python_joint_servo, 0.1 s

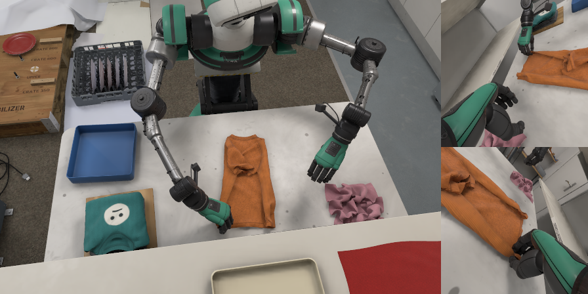R joints 91 22 -70 48 98 -64 -64, 715 -105 16, 14 -2 -99, 22 98 1, 0, tips 16 45 120, 21 60 124, 4 59 124, -12 59 121, -28 61 110. L joints 102 62 -78 96 96 -62 -12, 608 229 128, 0 0 -100, -72 69 0, 40, tips 15 -19 124, 21 -74 125, 4 -74 126, -12 -75 122, -28 -77 109. Torso joints 123. Base. Camera 1097 -156 1093, -53 7 -85, 10 99 2
right.servo_j([1.593, 0.392, -1.215, 0.836, 1.714, -1.115, -1.113])
right.gripper.move(0.000)
right.move_thumb(0.016, 0.045, 0.120)
right.move_index(0.021, 0.060, 0.124)
right.move_middle(0.004, 0.059, 0.124)
right.move_ring(-0.012, 0.059, 0.121)
right.move_little(-0.028, 0.061, 0.110)
left.servo_j([1.786, 1.086, -1.357, 1.673, 1.669, -1.078, -0.205])
left.gripper.move(0.040)
left.move_thumb(0.015, -0.019, 0.124)
left.move_index(0.021, -0.074, 0.125)
left.move_middle(0.004, -0.074, 0.126)
left.move_ring(-0.012, -0.075, 0.122)
left.move_little(-0.028, -0.077, 0.109)
torso.move(0.123)
base.move(0.000, 0.000, 0.000)

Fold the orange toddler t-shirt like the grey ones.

right.servo_j([1.592, 0.387, -1.216, 0.829, 1.713, -1.114, -1.116])
right.move_thumb(0.017, 0.053, 0.117)
right.move_index(0.021, 0.053, 0.122)
right.move_middle(0.004, 0.056, 0.123)
right.move_ring(-0.012, 0.057, 0.121)
right.move_little(-0.028, 0.060, 0.110)
left.servo_j([1.786, 1.084, -1.357, 1.671, 1.669, -1.078, -0.205])
left.move_index(0.021, -0.075, 0.125)
left.move_middle(0.004, -0.075, 0.125)
left.move_little(-0.028, -0.076, 0.109)
